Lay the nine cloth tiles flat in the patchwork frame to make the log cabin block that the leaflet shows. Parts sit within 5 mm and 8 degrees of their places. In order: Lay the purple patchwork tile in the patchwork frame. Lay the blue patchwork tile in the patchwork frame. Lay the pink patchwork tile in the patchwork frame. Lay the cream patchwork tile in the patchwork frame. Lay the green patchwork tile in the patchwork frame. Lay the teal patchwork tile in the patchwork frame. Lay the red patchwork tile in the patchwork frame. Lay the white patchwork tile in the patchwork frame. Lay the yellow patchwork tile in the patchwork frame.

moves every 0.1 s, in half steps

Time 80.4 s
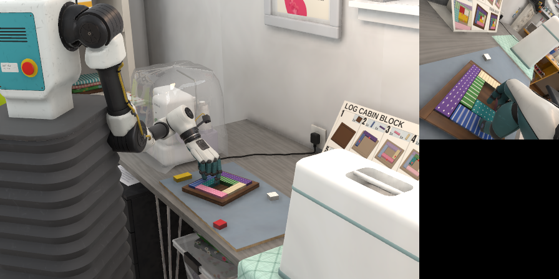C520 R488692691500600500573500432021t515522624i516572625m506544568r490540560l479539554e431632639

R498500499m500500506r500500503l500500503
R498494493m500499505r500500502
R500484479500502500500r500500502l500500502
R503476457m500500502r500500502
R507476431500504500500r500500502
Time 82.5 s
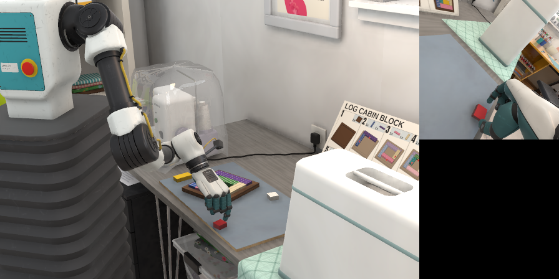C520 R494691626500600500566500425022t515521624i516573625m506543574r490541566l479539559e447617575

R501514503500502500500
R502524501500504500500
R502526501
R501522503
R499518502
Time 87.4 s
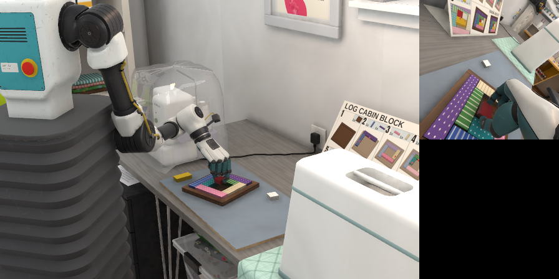C520 R496691688500600500574500432014t516527624i515566625m506545563r489543556l478541551e438632636

R497510501t500510498
R499506504
R498502506
hold
hold
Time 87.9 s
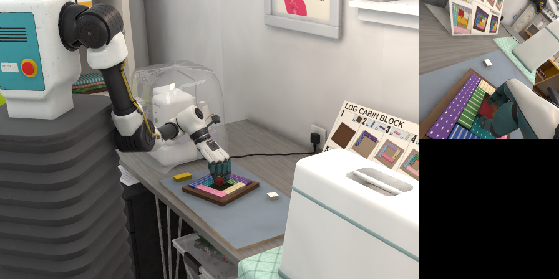C520 R496692689500600500574500432014t516527624i515566625m506545563r489543556l478541551e438632637

hold
Rt500508498i501492498
Rt500503500i500497500
Rt500499500i500501500
Rt500497500i500503500
Rt500495500i500504500
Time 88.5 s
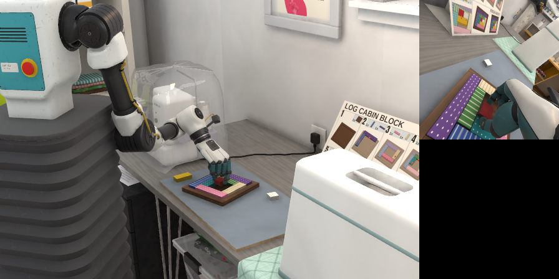C520 R496692689500600500574500432017t515525624i515569625m506545563r489543556l478541551e438632637

Ri500503500
hold
Rt500497500
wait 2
R500500500
R508490496499494497500
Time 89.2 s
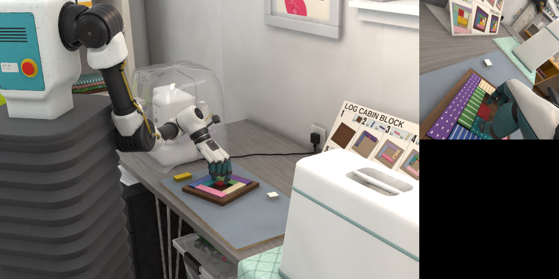C520 R496692689500600500574500432022t515521624i515572625m506545563r489543556l478541551e438632637

R519480491499486497500m500500501r500500501l500500501
R535474482500474500500i500501500m500499505r500500503
R550478474500462500500m500498507r500499503l501498505
R567486467500450500500m500499508r500498507l501499503
R577496461500444500500m500500506l501498506
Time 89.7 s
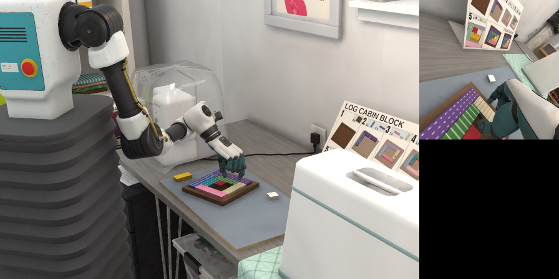C520 R508687683500600500591500458022t515520624i515573625m506543571r490541562l478540555e444632626

R582500459500440500500m500500502r500500504
R582500459501440498500m500500502r500500502l500499504
R582502461503440499500r500500502
R580506460502440501500
R572514464500446500500m500501501
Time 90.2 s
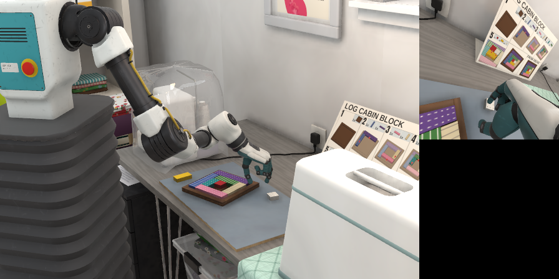C520 R529687673500600500600500509022t515520624i515573625m506543573r490540566l478539560e462624604

R562520469501454498500l501500500
R545522478503468499500
R528516486502480501500
R515510492500490500500
hold
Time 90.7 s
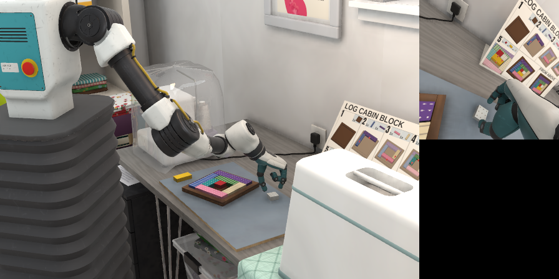C520 R538691669500600500595500530023t515520624i515573625m506544574r490541566l479539560e470618598

hold
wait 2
R497510501
R497520501
R498524499
R498520499
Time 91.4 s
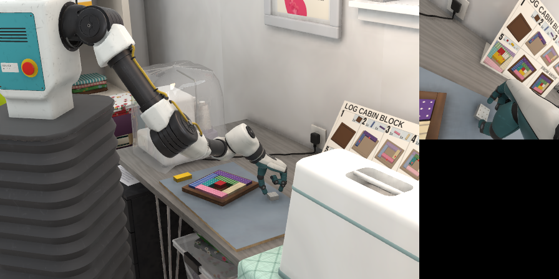C520 R538694669500600500595500530023t515520624i515573625m506544574r490541566l479539560e468619600

R497518501
R497518501
hold
hold
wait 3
Rt499504500i500495500
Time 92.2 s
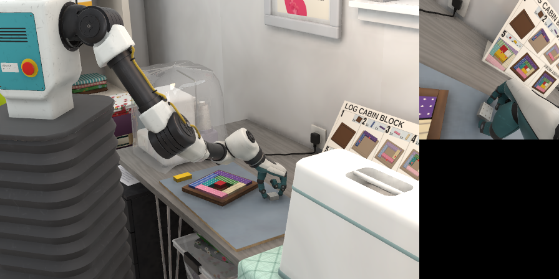C520 R537697669500600500595500530023t515520624i515573625m506544574r490541566l479539560e467620602

hold
Rt500504500
Rt500503500i500495500
Rt500503500i500495500
Rt500503500i500495500
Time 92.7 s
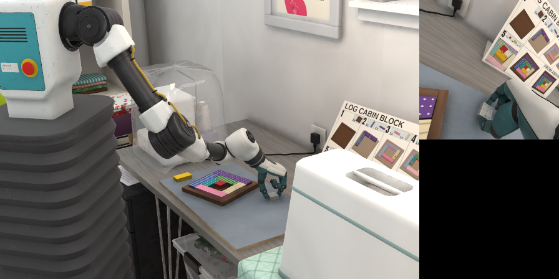C520 R537697669500600500595500530016t515525624i515567626m507544574r490541566l479539560e467620602

Ri501497499
Rt501507499i502493498m500500498r500500498l500501498
Rt501511497i502489496m500500497r500500497l501500497
Ri501490497m500500497
R500496500t501512497i501489497m500500497r500500497l501500497
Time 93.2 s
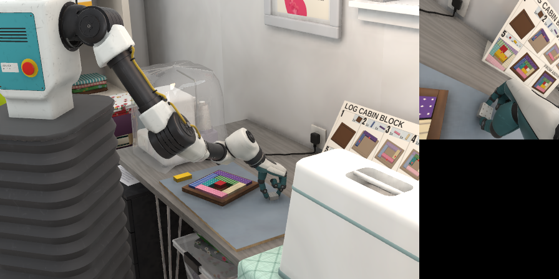C520 R537697669500600500595500530014t515526624i516565625m507544571r490540563l479539557e467620602

R500484500m500500497r500500497
R492468504500496500500m500500497l500500498
R479454508500492500500m500500497r500501497l500500498
R459454516500484500500
R435464528500474500500m500500497r500501497l500501498
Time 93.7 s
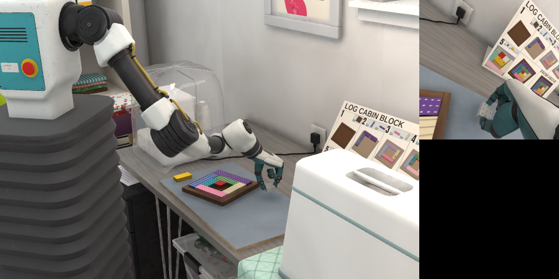C520 R534689670500600500594499535014t515526624i515565625m507544567r490541559l479539554e469617596

R413480537500464500500
R391492545500456500500m500500497r500501498l500501498
R389502547500456500500
R398512543499458502500
R422516534499468502500m500501499r500501499l500501499
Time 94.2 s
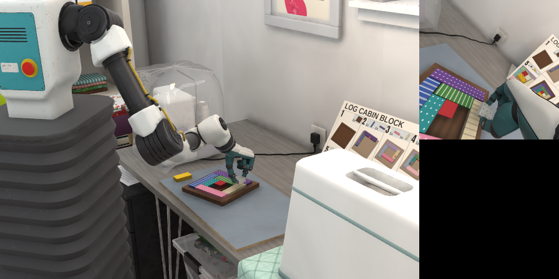C520 R509687680501600500577500564014t515526624i515565625m507544564r490542557l478541552e458622592

R443516526502476501500
R466512514500486500500
R484508505
R495504503
hold
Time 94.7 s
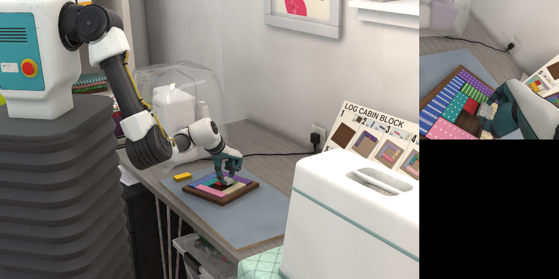C520 R501689684500600500569500573014t515526624i515565625m507545563r490543556l478541551e453625594

hold
R503504497516502516500
R506508495527502527500
R504512493522502524500
R501512498
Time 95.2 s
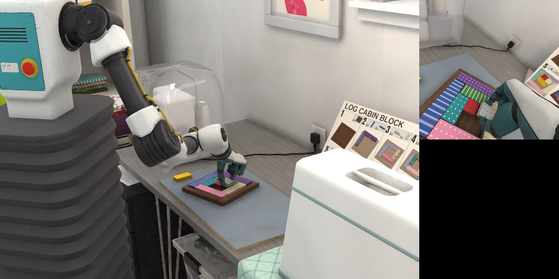C520 R502690683487598513569500572014t515526624i515565625m507545563r490543556l478541551e458621590

R500508500
hold
R500502500492500491500
R497504503486500485500
R494504506483500482500
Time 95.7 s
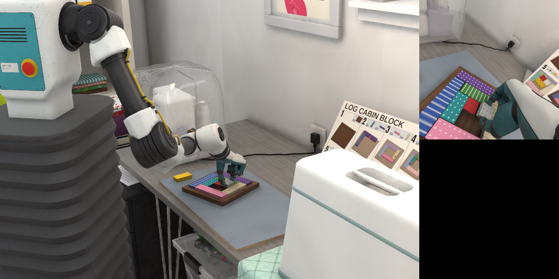C520 R502691683492599509569499572014t515526624i515565625m507545563r490543556l478541551e456622591

R492504506483500482500
R496504507487500488500
hold
hold
R499502502
hold
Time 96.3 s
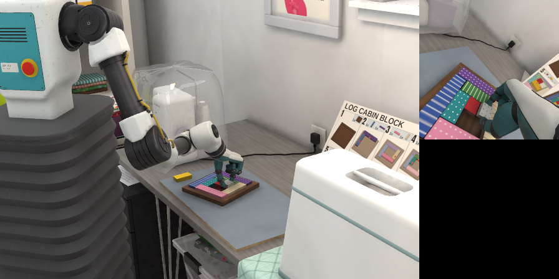C520 R502692684500600500569500572014t515526624i515565625m507545563r490543556l478541551e452626595

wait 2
Rt501506499i501495499
Rt500499500i500499500
Rt500498500i500502500
Rt500496500i500504500
Rt500497500i500504500
Ri500504500m500500501
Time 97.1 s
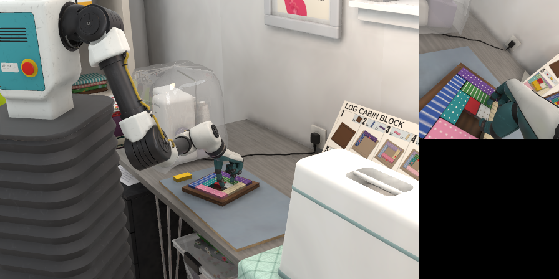C520 R502692684500600500569500572020t515522624i515569625m507545563r490543556l478541551e452626595

Ri500503500m500499505r500498504l500499501
Rm500498507r500499504l501498505
Rm500498508r500498507l501499504
Ri500501500m499500506l501499503
R495494503500496500500r500499505l500499505
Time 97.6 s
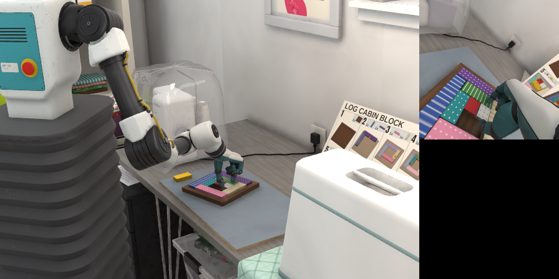C520 R502692684500600500569500572021t515521624i515572625m507543572r490540563l479540555e452626595

R489484509500490500500m500501502r500500502l500499504
R478476516501480498500r500500502
R464476527501466498500m500500501
R449482536500454500500
R440492544500444500500
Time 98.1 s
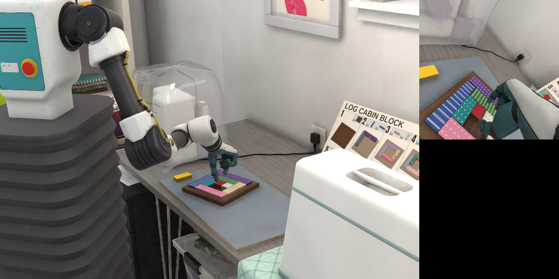C520 R495687689500600500552499586022t515521624i515573625m506543574r490540566l478539559e452626595

R434498549500440500500
R432502548500438500500
R430500549499436502500
R430502549499434502500
R432502550499436502500
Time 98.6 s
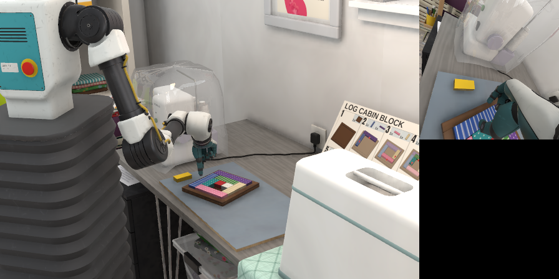C520 R479686701501600500500500600022t515521624i515573625m506543574r490540566l478539559e449629604

R432506550499438502500
R434512549500440500500
R441520542500446500500
R452522531501458503500
R468518521501470503500
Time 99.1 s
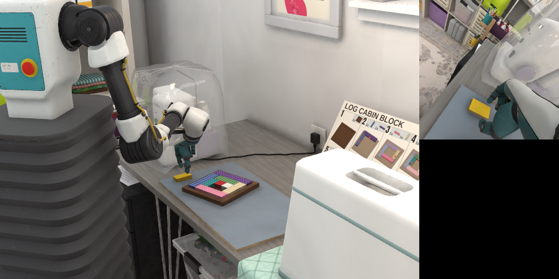C520 R464689711500600500454500589022t515521624i515573625m506543574r490540566l478539559e444632620

R484512512500482500500
R492506506
hold
hold
hold
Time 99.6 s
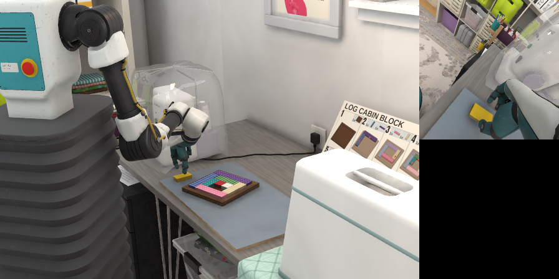C520 R462691713500600500447500585022t515521624i515573625m506543574r490540566l478539559e443633623

R504514501500502500500
R506524502500504500500
R506526502
R502522501
R497518501
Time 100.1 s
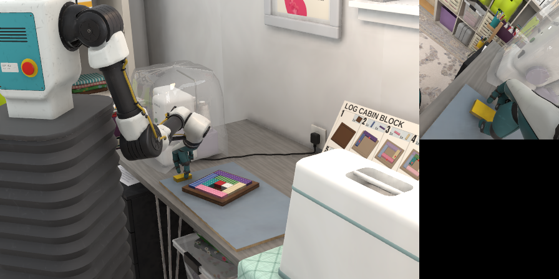C520 R463695713500600500449500586022t515521624i515573625m506543574r490540566l478539559e443632624

R497518501
hold
hold
R498502499
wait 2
Rt500505500i499496500
hold
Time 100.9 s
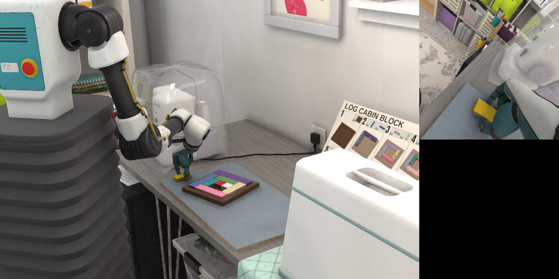C520 R463697713500600500449500586021t515522624i515573625m506543574r490540566l478539559e443632625

Ri500495500
Rt500504500i500495500
Ri500495500
Rt500501500i500499500
Rt501503499i501496499
Rt501507498i502491498m500500498r500500498l501501498
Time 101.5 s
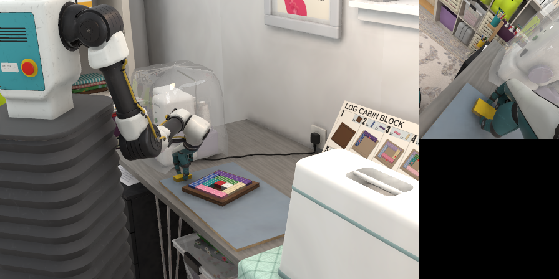C520 R463697713500600500449500586015t515526624i515569626m506543574r490540566l478539559e443632625

Rt501511497i502488497m500500497r500500497
Ri501489497m500500497l501501497
R499496502i501489497m500500497r500500497
R497484501m500500497r500500497l500500498
R501468498500504500500t501511498m500500497l500500498
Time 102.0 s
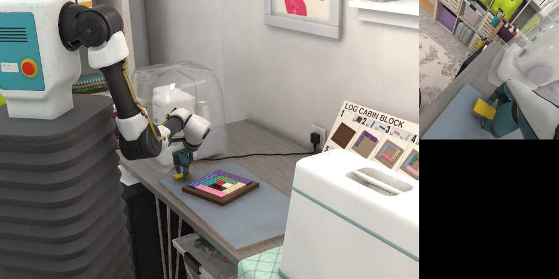C520 R463696713500600500449499586013t515527624i516567625m506544569r490540562l479540556e443632625

R507454492500510500500m500500497r500500497l500500498
R517452480500520500500
R526464470500532500500m500500497r500501497l500501498
R535480461500544500500
R544494453500554500500
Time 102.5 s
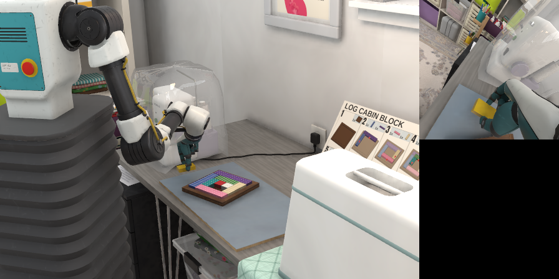C520 R468686708500600501468499595013t515527624i516567625m506544565r490541558l479541552e446632614

R550500447498560499500m500501498r499501498l500501498
R551502445498562499500
R548502446500562500500
R548504446501562498500m500501499r500502499
R550504447501564498500
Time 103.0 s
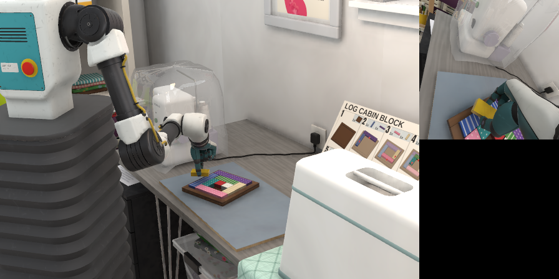C520 R481686694500600500520500598014t515527624i516567625m506545563r490542556l478542551e447628597

R550502447498564499500
R547506450498560499500
R543512457499552497500
R534518465501542498500
R522518476501528498500
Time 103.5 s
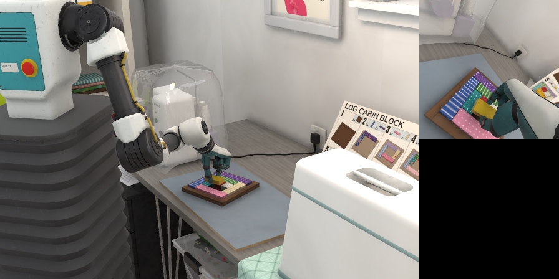C520 R492687683500600501563500578014t515527624i516567625m506545563r490543555l478542551e447625590

R511514487498516499500
R504508495498508499500
hold
hold
hold
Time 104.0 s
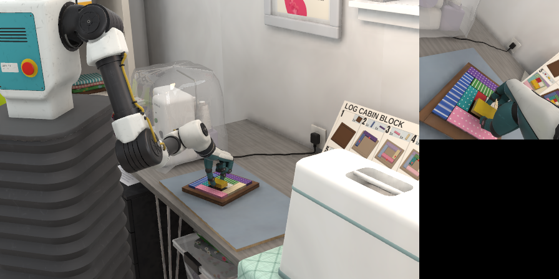C520 R494689681500600500569500573014t515527624i516567625m506545563r490543555l478542551e447625590

R500504500508500509500
R500508500515500517500
R501512498514500515500
R500512500
R500508500
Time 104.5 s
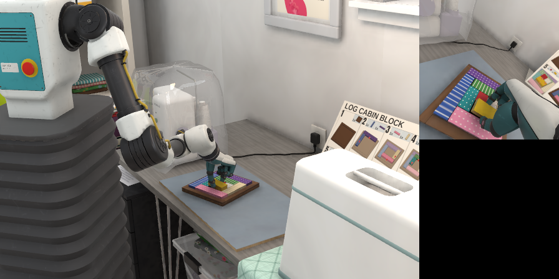C520 R494691681492599508569500573014t515527624i516567625m506545563r490543555l478542551e451623587

R500504500
R500504500495500494500
R497504501490500491500
R494504505489500488500
R494504505489500488500
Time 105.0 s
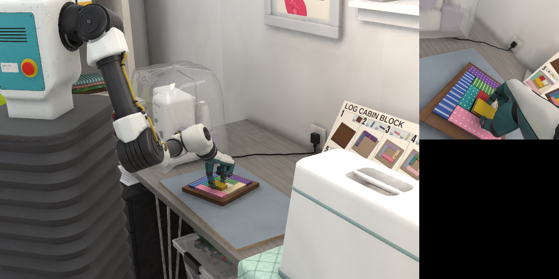C520 R494691681498600503569500573014t515527624i516567625m506545563r490543555l478542551e448625589

hold
R497504501497500497500
hold
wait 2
Rt500505499i500495499
Rt501500500i500499500
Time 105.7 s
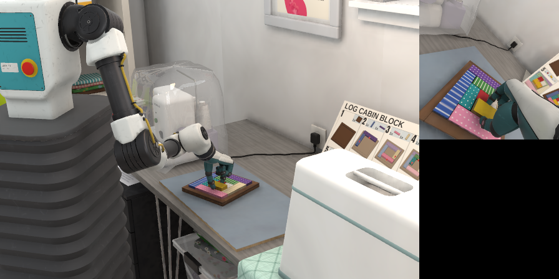C520 R494692681500600500569500573014t515527624i515567625m506545563r490543555l478542551e446626591

Rt500498500i500502500
Rt500496500i500504500
Rt499489500i500511500m500499503r500499502l500499501
Rt500479500i500518500m500499506r500496504l501498505
Rt500478499i500514500r500499505l500499504
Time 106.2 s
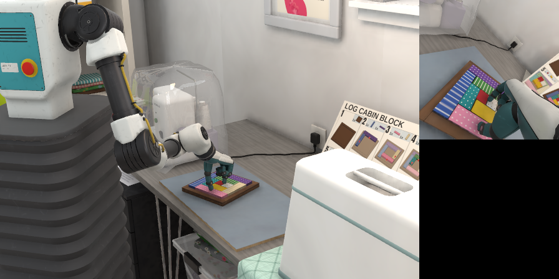C520 R494692681500600500569500573036t515512625i515582626m506544567r490541558l478540553e446626591

Rt500482499i500507500m500500506r500499503l501498504
Rt500497500m500500505r500501505l500499504
Rt500505500m500499505l501499504
hold
Rr500500502
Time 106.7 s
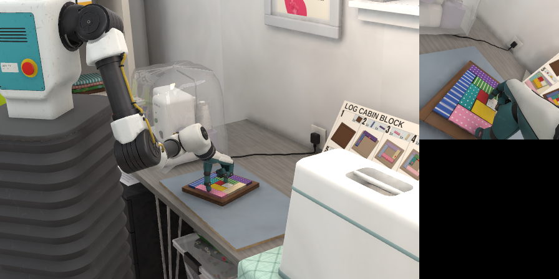C520 R494692681500600500569500573042t515507624i515585626m506543574r490541565l479539559e446626591

Rm500500501l500500501
hold
Rr500499501
R499500502
R499494502
R497484501
R494472498
R489458496
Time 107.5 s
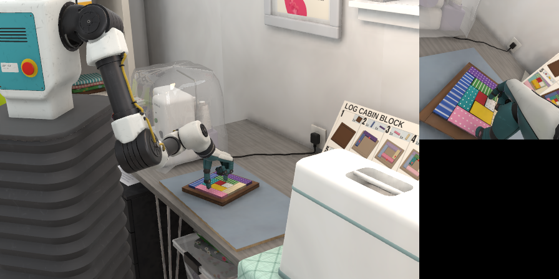C520 R494689681500600501569499573042t515508624i515585626m506543574r490540566l479539559e447625590

R480450490
R467446483
R457440478
R447432475
R446430472
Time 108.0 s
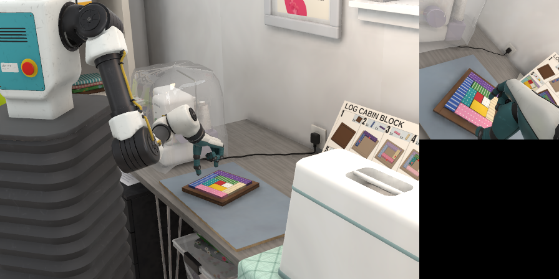C520 R487675677500600501569499573042t515508624i515585626m506543574r490540566l479539559e446621581

R450436474
R460450481
R473466487
R483482495
hold
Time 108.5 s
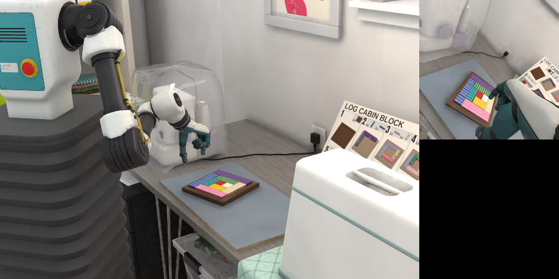C520 R477662671500600501569499573042t515508624i515585626m506543574r490540566l479539559e441619575

hold
hold
hold
R499502502498500499500
R497502503
hold
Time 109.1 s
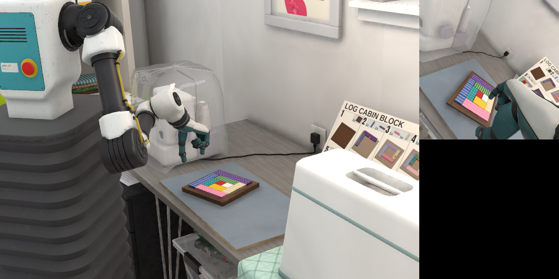C520 R476662671500600500569500573042t515508624i515585626m506543574r490540566l479539559e440620576

hold
R499502502
hold
hold
hold
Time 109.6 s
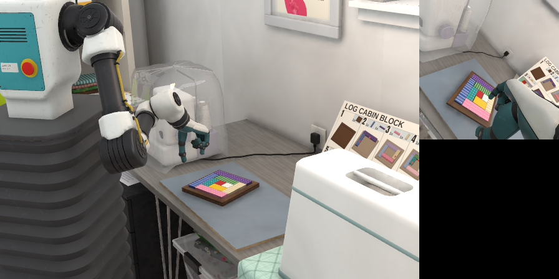C520 R476662671500600500569500573042t515508624i515585626m506543574r490540566l479539559e440620576

hold
hold
hold
hold
hold
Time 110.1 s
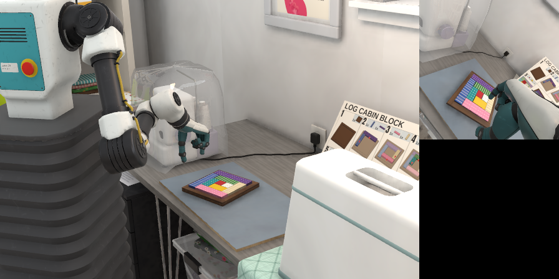C520 R476662671500600500569500573042t515508624i515585626m506543574r490540566l479539559e440620576

done
